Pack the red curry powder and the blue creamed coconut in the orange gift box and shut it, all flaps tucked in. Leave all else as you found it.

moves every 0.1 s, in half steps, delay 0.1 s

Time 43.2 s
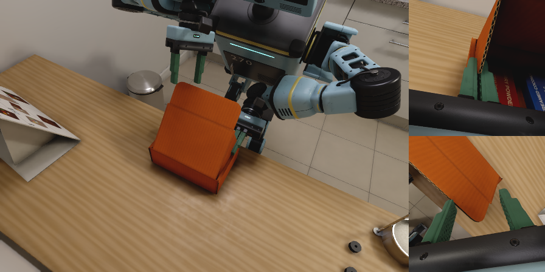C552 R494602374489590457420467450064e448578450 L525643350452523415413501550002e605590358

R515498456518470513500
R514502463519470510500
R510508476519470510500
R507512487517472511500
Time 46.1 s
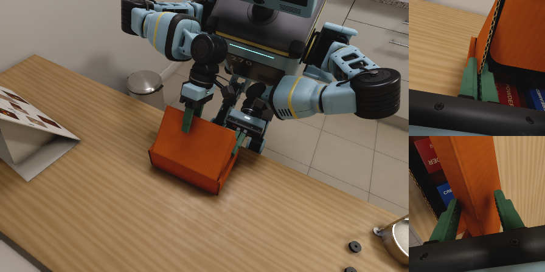C552 R496631361479589460458455422048e453589438 L525644349454525415412502548002e605590358

hold
R496502497498502501481
hold
hold
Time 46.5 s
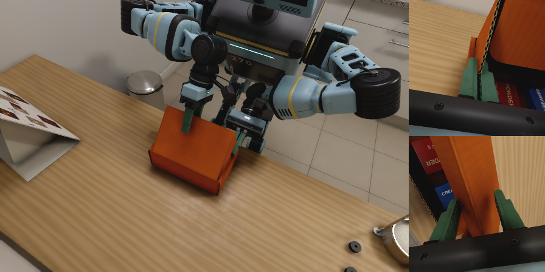C552 R496631361478589459458454422046e453589438 L525644349454525415412502548002e605590358

R499498498500500500500
hold
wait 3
L499502503498502501520
hold
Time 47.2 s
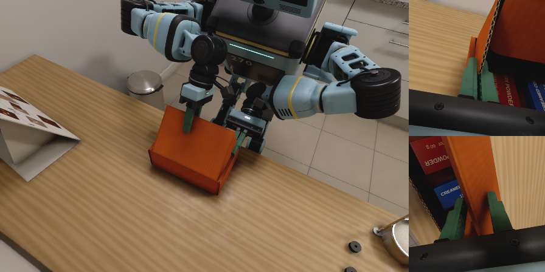C552 R496631360478588459458453422030e453589438 L525644349453525415413502548002e605590358

L499500503501502502500
L501500502
L503500505504502498500
L508500514512500493500e509482504
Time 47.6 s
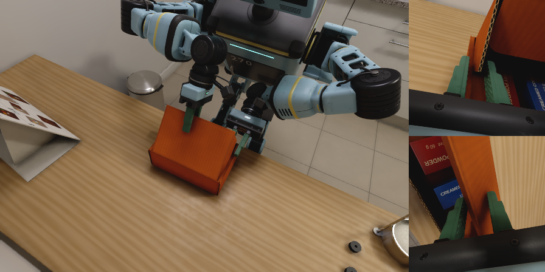C552 R496631360478588459458453422030e453589438 L525644350453525415413501549022e606591358

L511498524522500490500
L514500531529500487500
L520500533532502483500
L523498526533504482500
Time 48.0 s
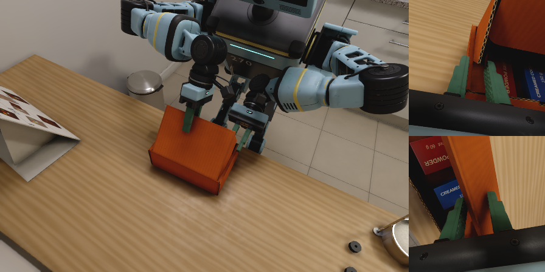C552 R496631360478588459458453422030e453589438 L528644355455540420413500549022e609587359

L527498517533508480504
L532498508527514479500e572508498
R502504499496500502500 L537496501525518480503e579522499
R504512500489498506500 L540496494525520480500e581526502
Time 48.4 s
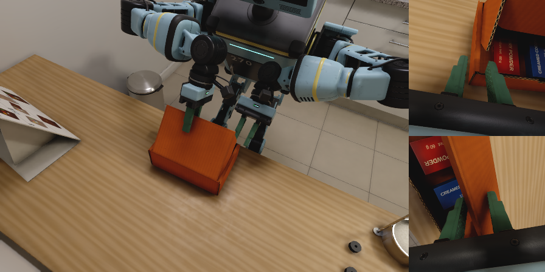C552 R496631360478588459458453422030e453589438 L534643359458563435416502555026e621585359

R505522502482498509500 L540496494525520480503e575524505
R508528502475498513500 L542496493525520480500
R508532502472498515500 L541496492525522480503
R507534505470498516500 L540494494525522480500
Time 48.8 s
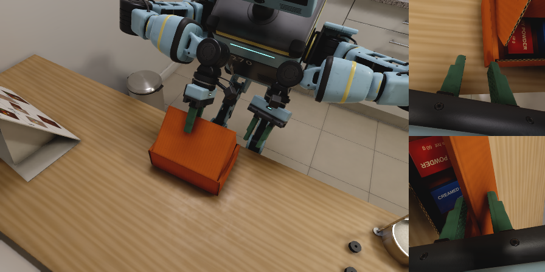C552 R497634361472581448463441429030e452590439 L543642358462580455426502567032e638589361

R506532508473498512500 L538494495525520480503
R506526506478498510500 L538492495524520478500e522516502
R505520504489500506503 L541486496522518481519e520516503
R505512504505500497500 L545480494517514486500e523506508
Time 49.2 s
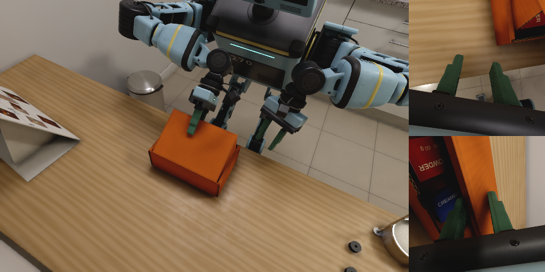C552 R498639363465565432471424442030e451592439 L552640356470592477438499578038e645591362

R503506505519500490504 L547468491510510490540e525500512
R503504505528500485500 L547456491e534506513
R503502505533500485504 L544454492502500499539e532510512
R504502507534498484500 L535464493e524508510
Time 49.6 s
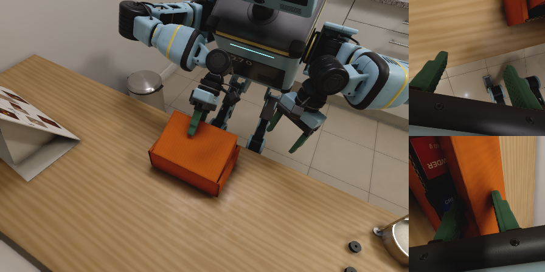C552 R499641364469574440466432435040e451592439 L562633355475596487444497583086e652593365

R504502507532498483506 L520476494
R505502509532500483500 L508488498
R508502514532500483524
R512506523533500482500
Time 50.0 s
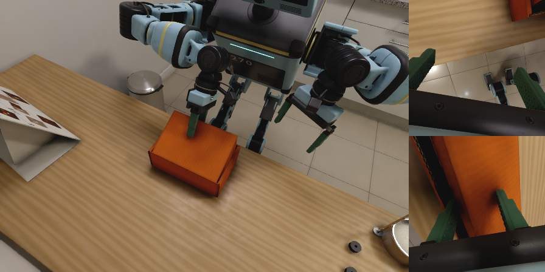C552 R500640365479589459459454421053e452593438 L567627354475596487443496582110e655593366

R513508525528500485517
R511516521522500490500
R509524516513500495500
R506532511
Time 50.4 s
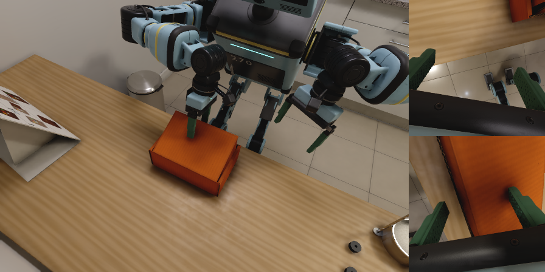C552 R502642370489597479455476414084e453595436 L567628354475596487443496582110e655593366

R504532507504500498500
R502528504
R501522502
R501522502
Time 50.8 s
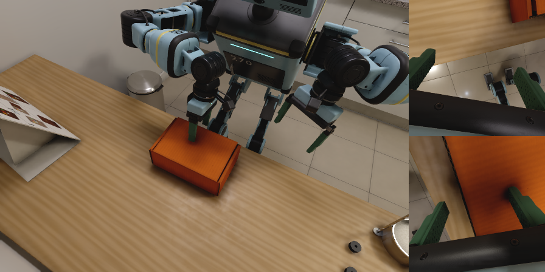C552 R503648372490598482455479413084e452598436 L567628354475596487443496582110e655593366

R499518503
hold
hold
hold
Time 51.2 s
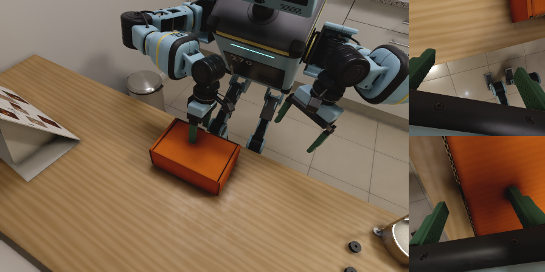C552 R503650372490598481455478413085e452599436 L567628354475596487443496582110e655593366

hold
L499500498
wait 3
R500496504
R502478508e502482504
R501452511e500468509
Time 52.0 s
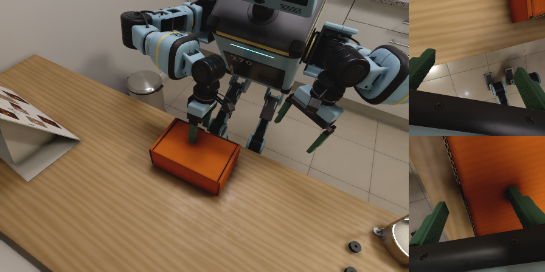C552 R503649372490598482455479413084e452597436 L567628354476596487443496582110e655594366

R497436520500500500506 L500500500
R474434537
R448442551500500500506
R432454559
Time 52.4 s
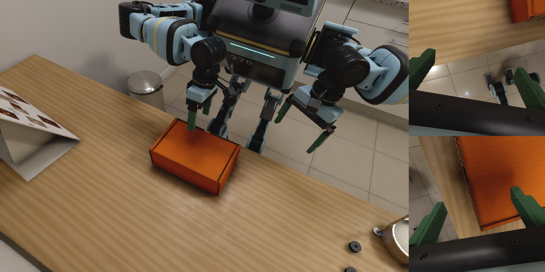C552 R501637377490598481455479413090e450592440 L567628354475596487443496582110e655593366

R425464563500500500507
R422470562
R424472561503500501505e452496580
R432474555
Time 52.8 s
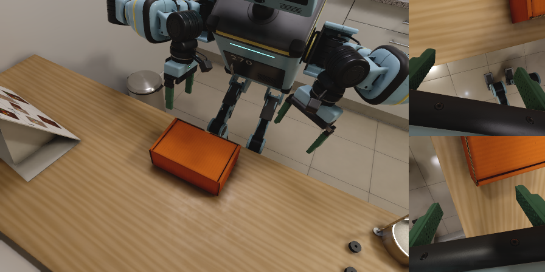C552 R485629390491598481455479413103e437590456 L567628354475596487443496582110e655593366

R441476550
R455480538500500500500
R467488527
R482494512
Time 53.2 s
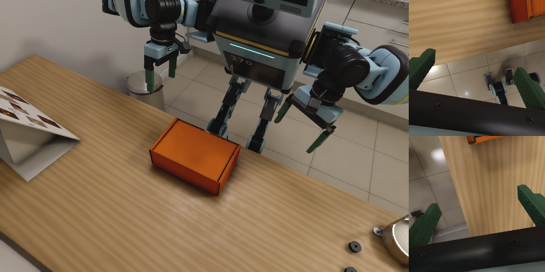C552 R471623402491598481456479413108e430591472 L567628354475596487443496582110e655594366

hold
R500500500
hold
hold
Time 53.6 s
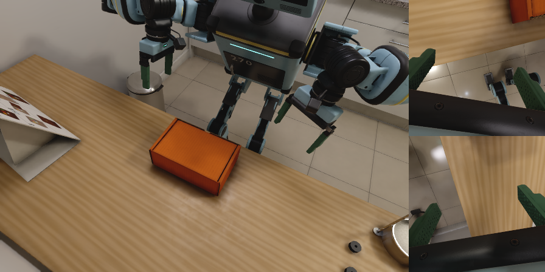C552 R470623403491598482456479413108e430591472 L567628354475596487443496582110e655594366

hold
hold
hold
hold
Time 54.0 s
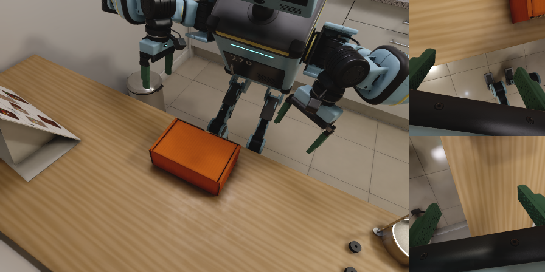C552 R470623403491598482455479413108e430591472 L567628354475596487443496582110e655594366

hold
hold
hold
hold
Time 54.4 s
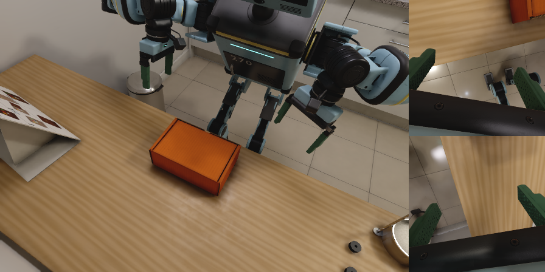C552 R470623403491598482455479413108e430591472 L567628354475596487443496582110e655594366

done
